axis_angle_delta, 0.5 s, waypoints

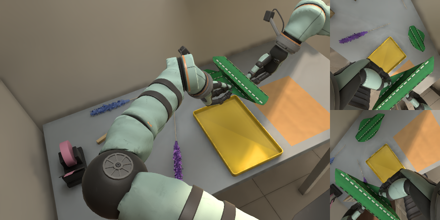R 499 -32 1034, 5 96 -27, -2 -27 -96, 0, tips 12 36 104, 17 43 106, 5 44 105. L 500 38 1035, -5 -97 -26, -2 -26 97, 0, tips 13 -36 104, 18 -43 106, 3 -44 105. Base. Camera 139 402 1569, 57 -27 -77, -51 -85 -8

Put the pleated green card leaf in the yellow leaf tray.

right position: 0.0 0.4 -3.3; rotation: -1.00 0.06 0.00 21.6; thumb: 0.5 3.1 -1.8; index: -0.1 -2.1 -1.1; middle: -0.1 -1.0 -0.5
left position: 0.0 -0.3 -3.5; rotation: 1.00 -0.05 0.00 21.7; thumb: 0.6 -2.8 -1.6; index: -0.3 2.2 -1.2; middle: 0.1 1.0 -0.5
base: 0.0 0.0 0.0
